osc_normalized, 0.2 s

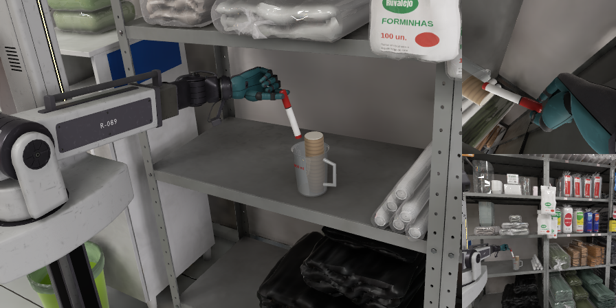R 258 649 901, 99 7 -9, -7 100 0, 1, tips 15 33 122, 16 62 122, 6 35 81, -9 30 73, -18 31 65. Camera 978 -491 1400, -56 70 -44, 81 58 -11

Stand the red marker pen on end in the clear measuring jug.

[0.075, -0.010, -0.014, -0.016, 0.213, -0.005, 1.00, 0.000, 0.000, 0.000, 0.000, 0.000, 0.000, 0.000, 0.000, 0.000, 0.000, 0.000, 0.000, 0.000, 0.000, 0.000]
